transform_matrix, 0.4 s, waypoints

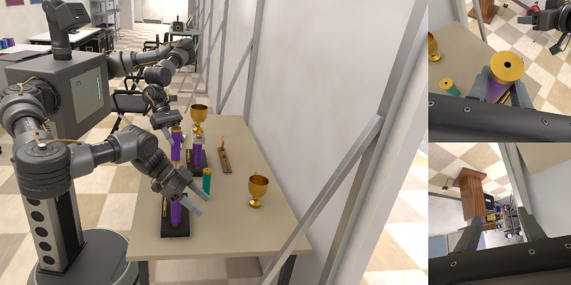R 638 -335 234, 82 -10 -57, 13 99 0, 60. L 497 -76 300, 57 -58 -57, -72 -70 0, 33. Base. Camera 720 -1021 786, -8 89 -45, 99 12 7
right matrix: -0.565 0.129 0.815 0.638 0.076 0.992 -0.104 -0.335 -0.822 0.003 -0.570 0.234; gripper: 0.060
left matrix: 0.399 -0.715 0.573 0.497 -0.413 -0.699 -0.584 -0.076 0.819 -0.004 -0.574 0.300; gripper: 0.033
base: 0.000 0.000 0.000

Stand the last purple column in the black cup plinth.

right matrix: -0.565 0.129 0.815 0.638 0.075 0.992 -0.105 -0.335 -0.822 0.002 -0.570 0.234
left matrix: 0.399 -0.715 0.574 0.498 -0.413 -0.699 -0.584 -0.075 0.819 -0.004 -0.574 0.293; gripper: 0.023
